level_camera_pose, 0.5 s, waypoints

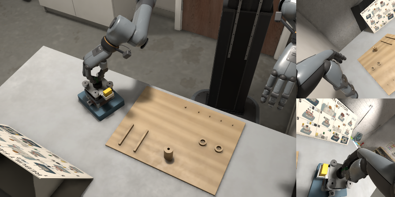R -218 898 847, -5 100 -3, -96 -6 -29, 2, tips 16 40 122, 25 60 124, 6 58 124, -14 43 56. L 338 721 629, -1 100 0, 56 1 83, 96, tips 17 13 122, 29 -106 123, 6 -107 125, -18 -107 121. Base. Camera 1038, -3 77 64, 100 3 0
R445725462495600497404494471002t500500500i500500500m500500500r500500500 L584680407499600500556501583096t500500500i500500500m500500500r500500500 B500500500

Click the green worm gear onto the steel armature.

R445726462498600499404498471000t506535480i498481492m500482491 L583681406500600500556500583096
